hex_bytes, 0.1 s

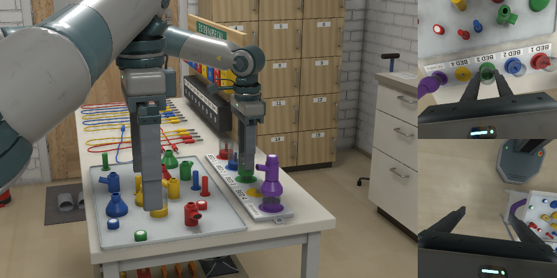R -92 289 693, 0 100 0, -23 0 97, 128. L 89 479 1267, 0 100 0, -23 0 97, 40. Base. Camera 540, 0 31 95, 100 1 0

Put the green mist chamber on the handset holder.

8008008008008008000008017F9834800800800C2A800800800
